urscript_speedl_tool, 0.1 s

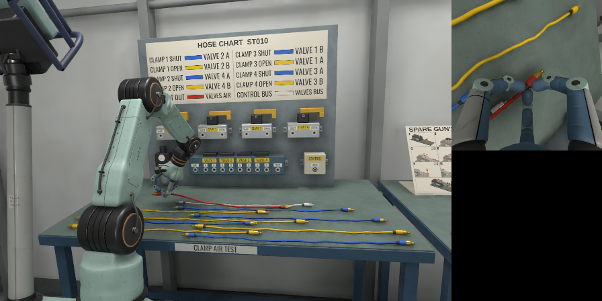R -279 412 1221, -50 86 8, -30 -26 92, 10, tips 0 -11 132, 15 9 130, -8 6 132. Base. Camera 463, -1 19 98, 100 4 0

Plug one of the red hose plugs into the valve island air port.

speedl(in_tool([0.000, 0.000, 0.000, 0.00, 0.00, 0.00]), a=5)
rq_move(255)
set_thumb([0.000, 0.000, 0.000])
set_index([0.000, 0.000, 0.000])
set_middle([0.000, 0.000, 0.000])
set_base([0.000, 0.000, 0.00])
